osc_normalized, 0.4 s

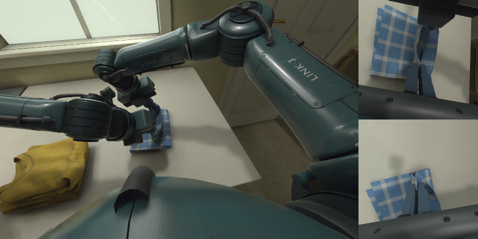R 498 -9 872, 19 -39 -90, -9 -92 38, 3. L 379 11 889, 45 -38 -81, -14 -92 35, 4. Base. Head -14 49. Camera 105 -19 1227, 64 -16 -75, -24 -97 0

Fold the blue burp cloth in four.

[0.017, 0.167, -0.162, -0.124, -0.009, -0.027, 0.98, 0.014, 0.193, -0.215, -0.114, -0.015, -0.050, 0.96, 0.000, 0.000, 0.000, 0.000, 0.000]
